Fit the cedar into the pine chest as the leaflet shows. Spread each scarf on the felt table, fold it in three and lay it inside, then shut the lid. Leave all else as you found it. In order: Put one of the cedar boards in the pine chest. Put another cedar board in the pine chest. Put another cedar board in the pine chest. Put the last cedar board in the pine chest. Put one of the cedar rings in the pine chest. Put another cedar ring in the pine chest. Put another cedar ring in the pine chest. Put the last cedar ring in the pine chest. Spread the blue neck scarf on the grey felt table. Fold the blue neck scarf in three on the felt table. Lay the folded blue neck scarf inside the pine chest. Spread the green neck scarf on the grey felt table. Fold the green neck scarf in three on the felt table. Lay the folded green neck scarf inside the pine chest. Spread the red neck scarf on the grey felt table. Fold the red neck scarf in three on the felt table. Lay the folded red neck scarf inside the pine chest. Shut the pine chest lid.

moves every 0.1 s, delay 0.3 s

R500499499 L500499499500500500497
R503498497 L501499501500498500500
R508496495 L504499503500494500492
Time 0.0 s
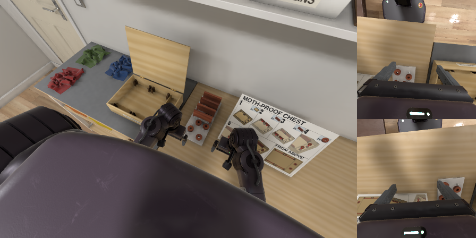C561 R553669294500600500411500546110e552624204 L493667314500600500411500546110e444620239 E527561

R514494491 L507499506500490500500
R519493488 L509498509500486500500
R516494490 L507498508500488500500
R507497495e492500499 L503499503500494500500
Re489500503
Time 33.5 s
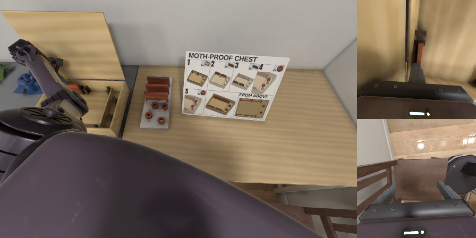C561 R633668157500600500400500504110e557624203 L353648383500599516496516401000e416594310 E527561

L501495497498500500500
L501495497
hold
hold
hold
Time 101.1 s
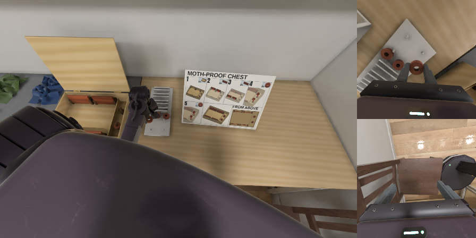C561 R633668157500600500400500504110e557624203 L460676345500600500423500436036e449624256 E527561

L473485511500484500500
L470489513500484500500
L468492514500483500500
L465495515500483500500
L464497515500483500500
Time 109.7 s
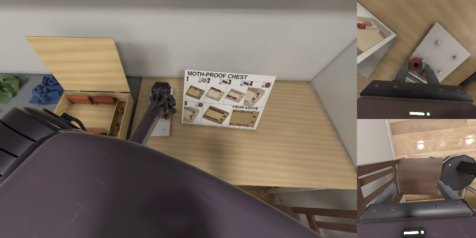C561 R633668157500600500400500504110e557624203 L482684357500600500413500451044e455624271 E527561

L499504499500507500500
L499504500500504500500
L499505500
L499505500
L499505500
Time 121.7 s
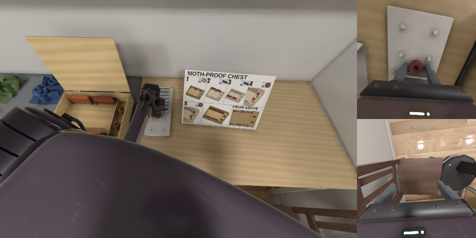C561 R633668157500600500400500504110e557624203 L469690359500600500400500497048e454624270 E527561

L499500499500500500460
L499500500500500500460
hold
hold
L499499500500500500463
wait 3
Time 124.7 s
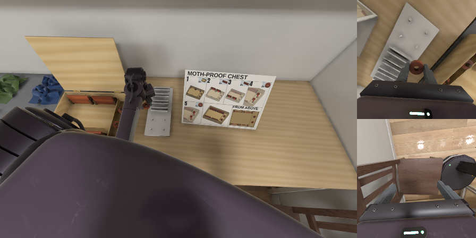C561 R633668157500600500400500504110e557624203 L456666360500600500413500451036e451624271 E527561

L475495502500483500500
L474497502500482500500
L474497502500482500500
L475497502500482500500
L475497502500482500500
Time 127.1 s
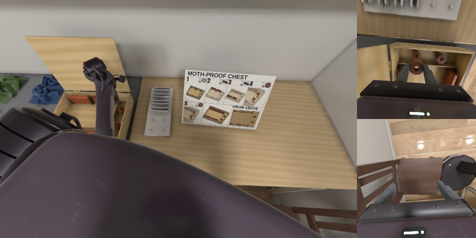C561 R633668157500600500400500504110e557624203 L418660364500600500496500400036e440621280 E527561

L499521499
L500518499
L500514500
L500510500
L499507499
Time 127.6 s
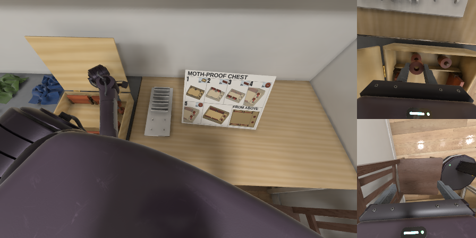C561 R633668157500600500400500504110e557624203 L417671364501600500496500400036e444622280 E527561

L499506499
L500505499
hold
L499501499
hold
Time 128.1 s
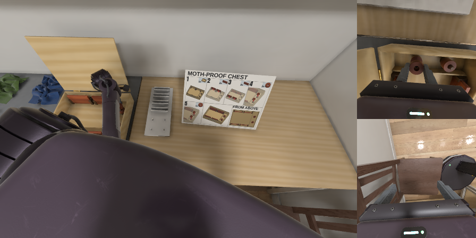C561 R633668157500600500400500504110e557624203 L418676364500600500495500400036e446622280 E527561

hold
hold
hold
L499499499
L499498500
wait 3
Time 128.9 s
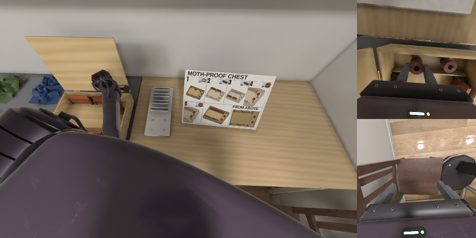C561 R633668157500600500400500504110e557624203 L417676364500600500495500400036e446622280 E527561

L499505499
L499510499
L500512499
L500511499
L500509499
L500505500
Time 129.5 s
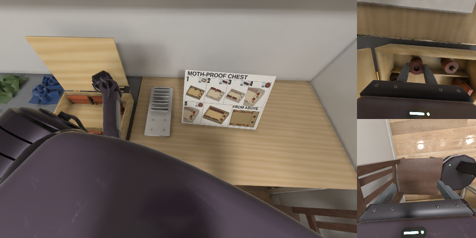C561 R633668157500600500400500504110e557624203 L417679365500600500496500400036e447622281 E527561

hold
hold
hold
L499501499
L499500499500500500511
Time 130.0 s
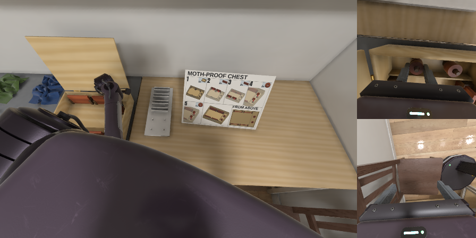C561 R633668157500600500400500504110e557624204 L417682365500600500496500400036e447622282 E527561

hold
hold
hold
hold
hold
hold
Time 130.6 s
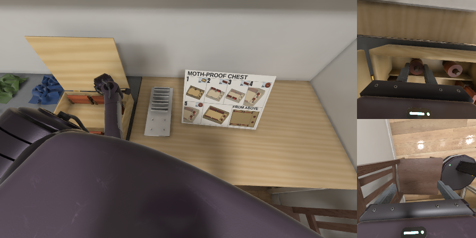C561 R633668157500600500400500504110e557624203 L417682364500600500496500400036e447622281 E527561

hold
R500498499 L500497500
R500491499e500492499 L500491500e500492499
R499483499e500483500 L499483499e500483499
R499477499e500478500 L499476499e500478500
R499474499e500478499 L500473499e499479500
R500475499e500479499 L500475499e499479500
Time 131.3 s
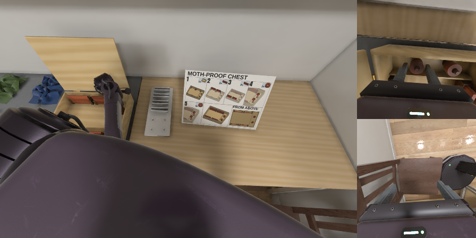C561 R633667157500600500400500504110e557624203 L417681364500600500496500400047e447622281 E527561

R500479499e500479499 L499479499e500479501
R500483500e500479500 L499483499e501479501
R499489500e500483502 L500489500e502482501
R499496499 Le502491501
hold
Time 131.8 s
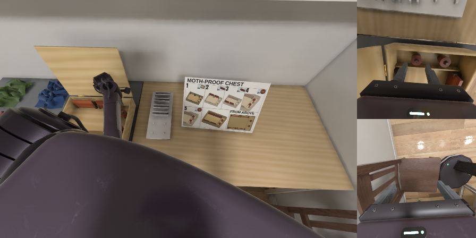C561 R633666157500600500400500504110e557624203 L417680364500600500496500400047e447622281 E527561

L499499499
hold
hold
B498501503
B493505513
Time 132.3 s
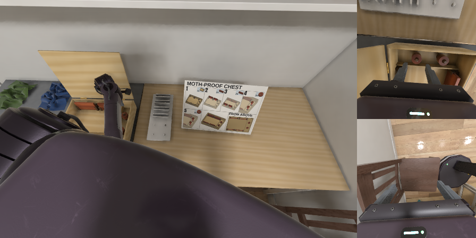C561 R633668157500600500400500504110e557624203 L417682364500600500496500400047e447622281 E527561

B484511528
B475516544
B468520556
B463524564
B460525569
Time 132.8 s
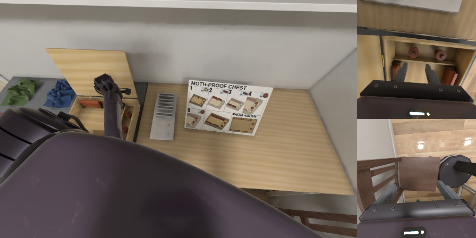C561 R632669157499600500400499504110e555624202 L416681364500600500496500400047e445622280 E527561

B460525569
B462523566
B466520558
B473517548
R502501499 B481512534
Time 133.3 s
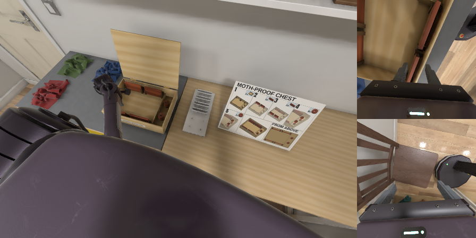C561 R633668157500600500400500504110e558624203 L418682364501600500496500400047e448622280 E527561

B490507518
B497504505
B501509500
B501519499
B501530500
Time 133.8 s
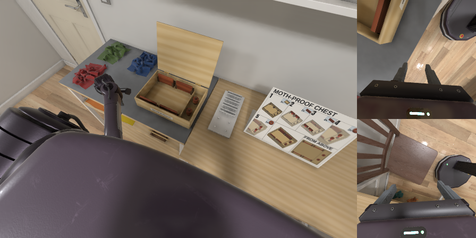C561 R634668158500600500400500504110e559624204 L418682365501600500496500400047e449622282 E527561

B500539500
B500547500
B500553500
B500557500
B500559500
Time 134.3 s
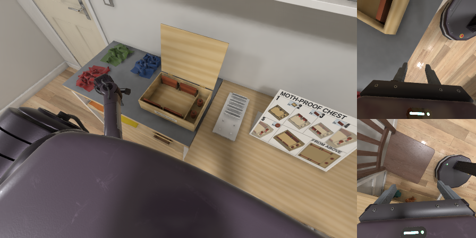C561 R632668158500600500400500504110e555624204 L416682365500600500496500400047e445622282 E527561

B500560500
B500558500
B501556500
B501551500
B500545500
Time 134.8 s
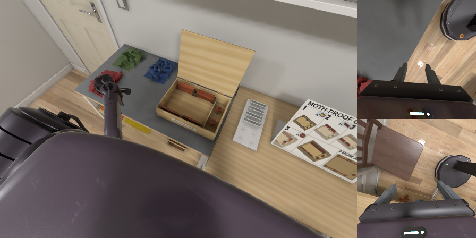C561 R633668157500600500400500504110e557624203 L417682365500600500496500400047e447622281 E527561

B500537500
B500528500
B500519500
B500509500
B501505500
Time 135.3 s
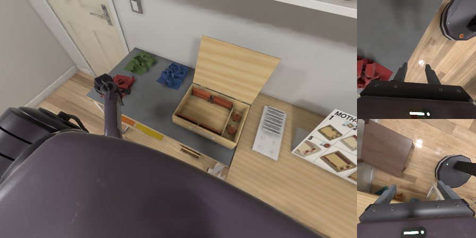C561 R634667157500600500400500504110e558624202 L418682364501600500496500400047e449622280 E527561

B502508500
B503517500
B504525500
B505533500
B506540500
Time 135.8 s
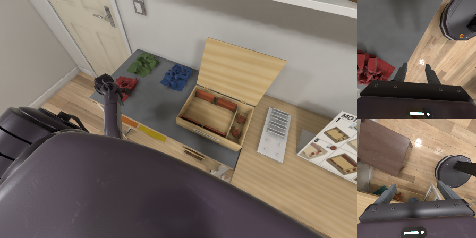C561 R633668157500600500400500504110e556624204 L417681365500600500496500400047e446622282 E527561

B507546500
B507551501
B508555501
B509558500
B510561500
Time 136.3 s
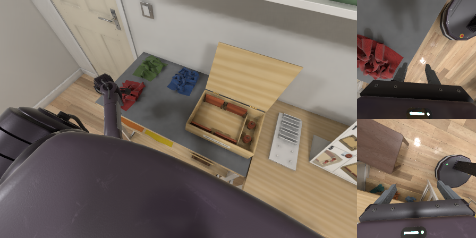C561 R633668157500600500400500504110e557624203 L417682365500600500496500400047e447622281 E527561

B510563500
B510564500
B510563500
B509561500
B509559500
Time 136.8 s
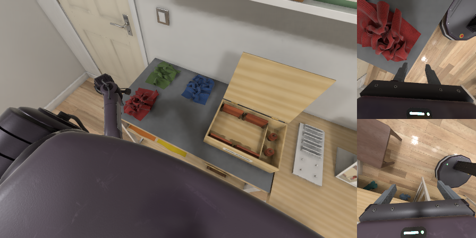C561 R633668157500600500400500504110e557624203 L417682365500600500496500400047e447622281 E527561

B509556500
B508551500
B507546501
B506540501
B505534500
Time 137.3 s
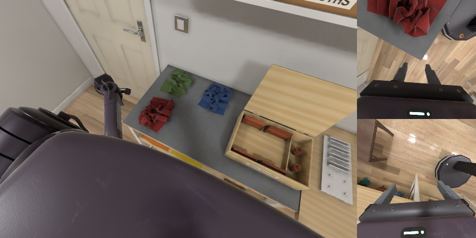C561 R633668157500600500400500504110e558624203 L417682364500600500496500400047e448622281 E527561

B504527499
B503519500
B502511500
hold
hold
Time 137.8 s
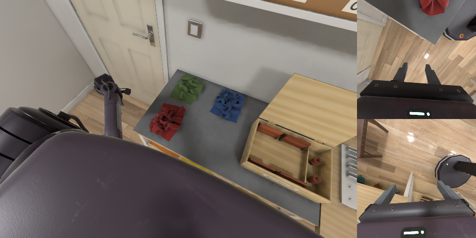C561 R633668157500600500400500504110e558624202 L418682364501600500496500400047e448622280 E527561

hold
hold
hold
hold
hold
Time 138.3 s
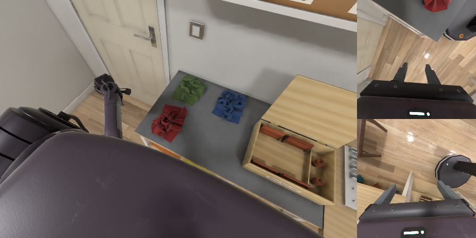C561 R633668157500600500400500504110e557624203 L417682364500600500496500400047e447622281 E527561

hold
hold
E496497
E476484
E446463
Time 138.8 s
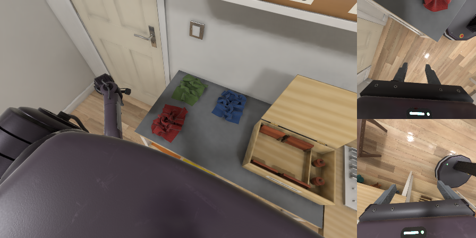C561 R633668157500600500400500504110e557624203 L417682364500600500496500400047e448622281 E527561

E418444
E407436
E418443
E446463
hold
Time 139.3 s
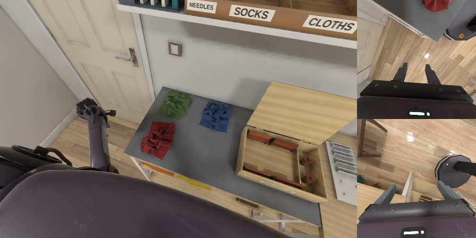C554 R644670181500600500401500486110e562626212 L395684345500600500514500401047e439624268 E517554

hold
hold
hold
hold
hold
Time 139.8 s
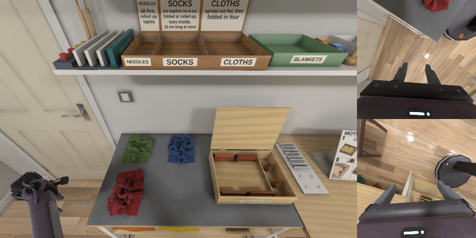C542 R653674222500600500409500458110e564630228 L366688307500600500542500409047e431628247 E500542

R498498509501502500495 L507496504500504501500
R496497521501504500484 L514492511500508502500
R494496535501507500500 L522489518500512503500
R493495544501509501475 L528486523500516504500
R492494547502509501500 L531485525500518504500
R492494547502509500489 L531484525500517504500
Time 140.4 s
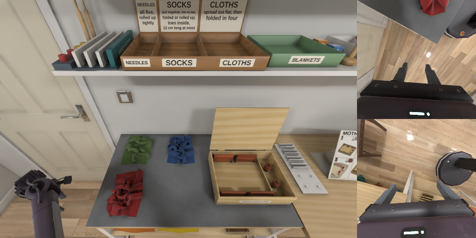C542 R652674229500600501408500462102e563630229 L370686311498600500535501406047e432629246 E500542

R492494547502509500500 L531484524501517504500
R492494547503509501490 L531485524501518504500
R491494547503509501500 L531485525500518504500
R490494547502509500489 L531484525500517504497
R488493546502510500500e509499504 L532485524500517504497
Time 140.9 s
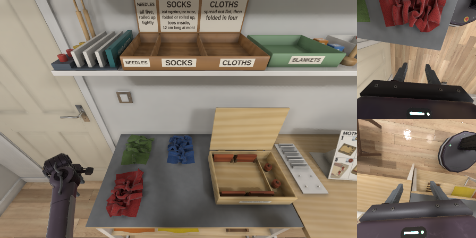C542 R647671255500600504402501479066e563631229 L387678324490599502502502400047e431629243 E500542

R486493545503509501493 L532485523501517504497
R483493543503508501500 L533486522501517504500
R480493541503506500500 L534486522501518504500
R477493540504503500500 L534487521502518503500
R474492539504501500500 L534488520503517502500
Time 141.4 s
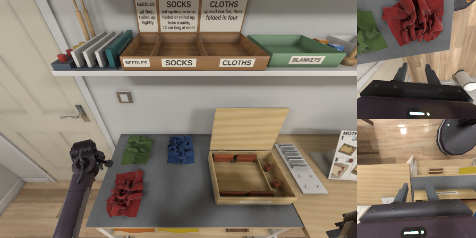C542 R641668281500600508400500496045e566630232 L404670338483598507469501405044e428628245 E500542

R472491538504500500500 L536488519504517502500
R470491536505500500500 L537488518505517502500
R468492535505500500500 L537489517505517503500
R467492535504500500500 L538490516505517503500
R466491536504500500500 L538489516505517502500
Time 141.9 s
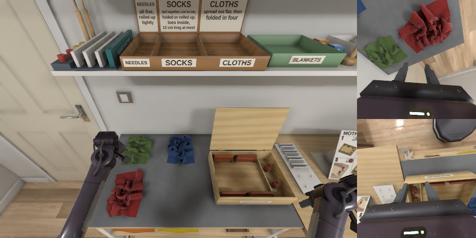C542 R625663305500599515400500501045e564630237 L426663351481596519437503422044e429627251 E500542

R466491535505500501500 L539489516504518502500
R466492535505499501500e499499513 L539490516504518502500
R466491535504499500500e501498514 L539490516505517502500
R466491533504500500500e498498514 L539489516505517502500
R465492532505500500500 L540489515504518502500
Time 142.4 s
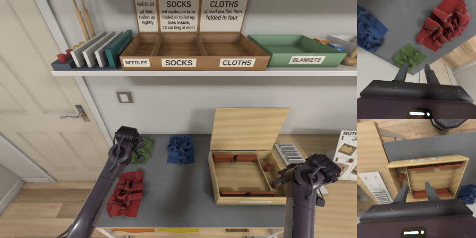C542 R609659323500598522400500501045e563630240 L446658359484594531417504445044e431626255 E500542

R463493531504500500500 L540489515504517502500
R461492530504500500500 L539490515505517503500
R461492527505500500500 L539490515505517503500
R460493525505500500500 L538489514505517502500
R458494524505500500500 L531490511504514501500
